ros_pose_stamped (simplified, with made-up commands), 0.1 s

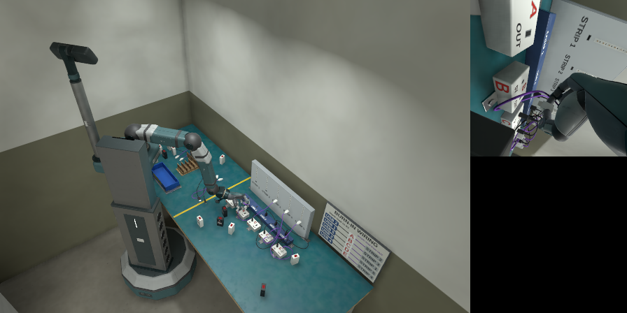R 7 -660 81, -60 -69 -40, 73 -68 8, 3, tips 16 33 107, 18 58 109, 6 45 62. Base. Camera -1308 -837 1617, 75 14 -65, 20 -98 1
pose: {position: {x: 0.0069, y: -0.6600, z: 0.0815}, orientation: {x: 0.775, y: 0.316, z: -0.488, w: 0.248}}
gripper: {position: 0.0032}
thumb: {thumb_x: 0.0162, thumb_y: 0.0334, thumb_z: 0.1066}
index: {index_x: 0.0181, index_y: 0.0580, index_z: 0.1093}
middle: {middle_x: 0.0062, middle_y: 0.0453, middle_z: 0.0622}
base: {forward: 0.0000, left: 0.0000, turn_left: 0.000}

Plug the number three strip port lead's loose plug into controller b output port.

pose: {position: {x: 0.0069, y: -0.6600, z: 0.0743}, orientation: {x: 0.775, y: 0.319, z: -0.487, w: 0.244}}
gripper: {position: 0.0000}
thumb: {thumb_x: 0.0191, thumb_y: 0.0488, thumb_z: 0.0994}
index: {index_x: 0.0215, index_y: 0.0422, index_z: 0.1001}
middle: {middle_x: 0.0063, middle_y: 0.0453, middle_z: 0.0623}
